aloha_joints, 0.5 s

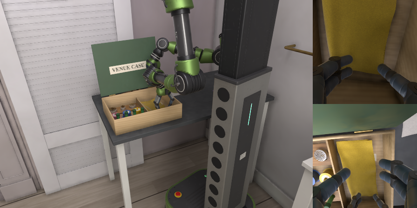R joints -34 6 98 26 -73 135, 449 79 159, 3 -1 -100, -22 -97 0, 48, tips 0 -33 145, 12 32 147, -12 32 147. L joints -8 -23 107 40 -89 83, 290 123 56, 0 0 -100, -22 -98 0, 42, tips 0 30 145, 12 -29 147, -12 -28 147. Torso joints 768. Base. Camera -668 861 715, 72 -51 -46, -60 -80 -4
[-0.131, -0.402, 1.875, 0.695, -1.550, 1.441, 0.33, 0.000, 0.030, 0.145, 0.012, -0.029, 0.147, -0.012, -0.028, 0.147, -0.592, 0.096, 1.707, 0.458, -1.270, 2.362, 0.38, 0.000, -0.033, 0.145, 0.012, 0.032, 0.147, -0.012, 0.032, 0.147, 0.768, 0.000, 0.000, 0.000]

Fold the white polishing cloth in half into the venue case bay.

[-0.373, -0.421, 2.152, 0.689, -1.594, 1.793, 0.39, 0.000, 0.034, 0.146, 0.012, -0.033, 0.146, -0.012, -0.033, 0.147, -0.506, 0.006, 1.810, 0.510, -1.330, 2.311, 0.40, 0.000, -0.034, 0.145, 0.012, 0.033, 0.147, -0.012, 0.033, 0.147, 0.768, 0.000, 0.000, 0.000]
